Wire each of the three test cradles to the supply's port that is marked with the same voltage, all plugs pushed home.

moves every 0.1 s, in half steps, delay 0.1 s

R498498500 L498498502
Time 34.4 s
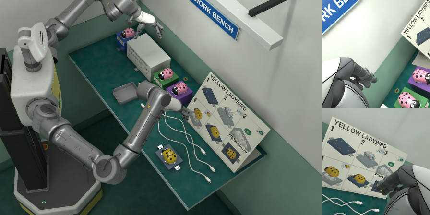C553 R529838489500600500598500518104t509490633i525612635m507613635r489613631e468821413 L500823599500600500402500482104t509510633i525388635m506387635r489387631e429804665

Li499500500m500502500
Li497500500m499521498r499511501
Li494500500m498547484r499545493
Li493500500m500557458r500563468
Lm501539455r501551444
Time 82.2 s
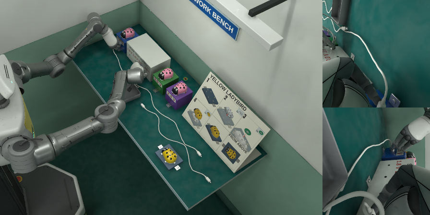C553 R497903609555574539444499583001t517539635i518563637m507548567r489547560e456846488 L454903666539574555450467580001t517461634i517436636m507451567r489453560e370893606

Rt500500499i500500499 L500498500t500501500
Rt500499500i500500499 Lt500501500i500499500
R493488495500502500500t500496500i500504500 L498488495501498498500t499505500i499496500
R487472494497504501500t499493500i499507500m500499505r500498505 L491474490499494497500t499506500i499494499m500501505r500502505
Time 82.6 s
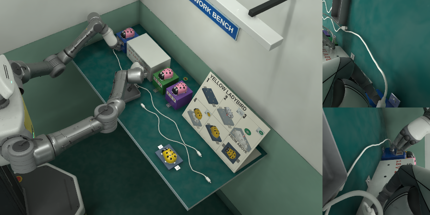C553 R497903609555574539444499583003t516537634i517565636m507548567r489547560e456845488 L455903666539574555450467580004t516462634i517434636m507451567r489453560e370893606

R482452492494510504500m500499504r500497507 L486454483498488495500i499496499r500503507
R477430492490516509500i499502500m500499508r500497507 L483434478497482492500i500499500m500501508r500503507
R482418486486522512500t500499500m500500504r500499506 L487422470498476488500t500501500r500501505e515506489
R491418475484526513500m500500503r500500504e499430508 L495418461497472488500m500499504r500500504
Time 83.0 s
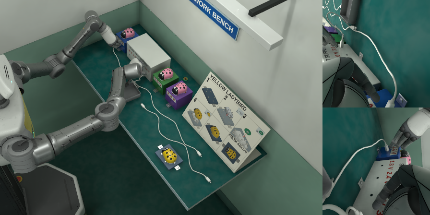C553 R494892608555578530451501587012t515531634i516571636m507547574r489543567e458836487 L452893663536573558441470575011t516468634i516429635m507453574r489456568e370894605

R508432456482528512500i500499499m500500502r500500503 L508426447495468487500m500500502r500500503
R528452436481530509500 L523438436495466487500m499500502
R543474420481530509500m500500502r500500501 L535456428495466487500m499500502
R553486412483530508500m500500502 L540470426497470488500m500500502e550518454
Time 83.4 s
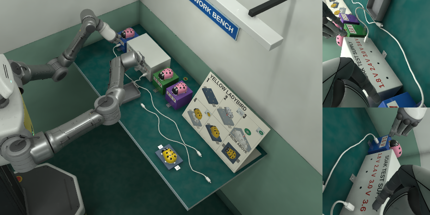C553 R496881599553584511467508594011t515531634i516570635m507547576r489543571e460826485 L453880654531572562425478562011t516468634i516430636m507453577r489456571e375896600

R555492408485528504500m499500502e523478462 L543478425496472489500m500500502e552518450
R555498406486528503500m499500502e523480462 L543484425495472491500e550512450
R557498407487528501500m500500502e520484463 L544486428497472492500e546508448
R557504407487528501500e518490462 L544490428497472492500
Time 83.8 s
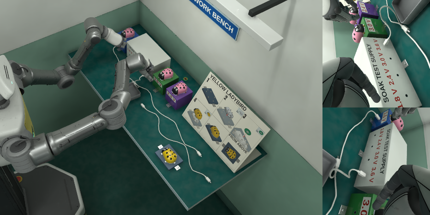C553 R509879578550586489489519598011t515531634i516570635m506547579r489543571e467820473 L463875637521572566411487543011t516468634i517430636m507453580r489456571e388900588

R557504407487528499500 L544492428497472492500
R557504407488530497500 L546492428497472492500
R558504410489530495500 L545492430496472494500
R556504409490528493500 L543492429496474494500
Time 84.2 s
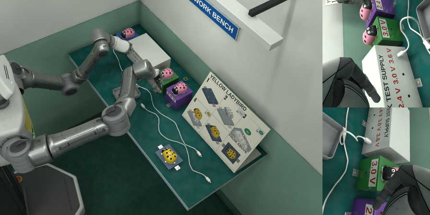C553 R521880559547584472509526596011t515531634i516570635m507547580r489543571e471818464 L472874623512573567403493524011t516468634i517430636m507453580r489456571e397900577

R557504407492528492500e514496462 L544492428498474495500e533488468
R557502407495528491500e512496462 L544492428498472495500e530482480
R557502407495528491500e511500463 L545492430497472497500e531476489
R556504409496528489500e512506462 L545492430497472497500e534468497
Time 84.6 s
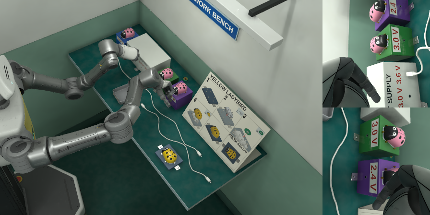C553 R532881542544580461527530592011t515531634i516570635m507547580r489543571e474817457 L480873610502575566400497507011t516468634i517430636m507453580r489456571e402898572

R557504407498528488500e511508459 L544492432497474497500e535466493
R557506407500526489500e511510459 L543494431497474497500e542468472
R557506407500524489500 L545498430497474497500
R557508407503524488500 L544500432499474497500
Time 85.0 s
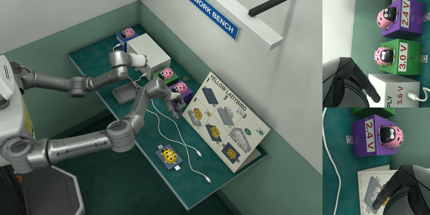C553 R545883520541577450549528583011t515531634i516570635m507547580r489543571e477817444 L490872594489576564401499485011t516468634i517430636m507453580r489456571e412890566

R556512409504524486500 L545506435499474497500
R556516409506524487500 L545512436498474499500
R556524415509524484500e507530464 L544522443500472500500
R552540424512526483500e503540467 L540536452501468498500
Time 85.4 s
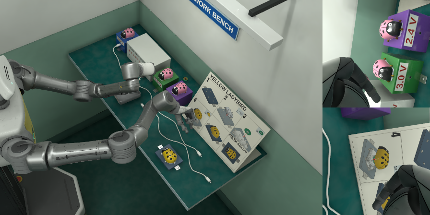C553 R558886501538575446565520574011t515531634i516570635m507547580r489543571e479822434 L500874581478577560406499465011t516468634i517430636m507453580r489456571e421883554

R540552441514526482500e503550482 L534550467501466498500
R527558464513522484500 L523556486501470498500
R513554484513518486500 L512552498500476500500
R507542494508512491500 L505540504500484500500e505486493
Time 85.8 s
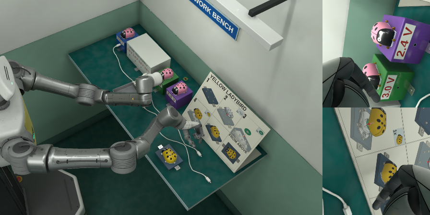C553 R565895491537576447577507564011t515531634i516570635m507547580r489543571e479829430 L506883575465577554415500447011t516468634i517430636m507453580r489456571e424880547

R501528498505506493500 L501526503501490498500e504488502
L497510503
hold
hold
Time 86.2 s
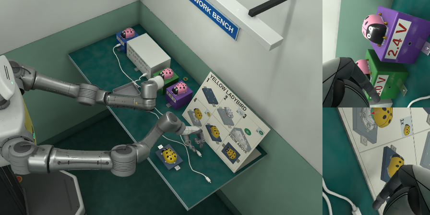C553 R567902490538577448581500559011t515531634i516570635m507547580r489543571e479835431 L507889575461576552421501439011t516468634i517430636m507453580r489456571e425878547

hold
R497498501
hold
R497498503 L497498503
R498498506 L496500505
R498498506
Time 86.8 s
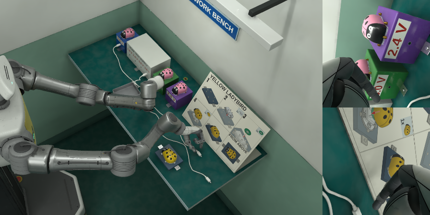C553 R567902490538577448581500559011t515531634i516570635m507547580r489543571e479835431 L507889575461576552420501440011t516468634i517430636m507453580r489456571e425878547

R498498504
R497498501
hold
hold
R500502500500502500500 L497498501
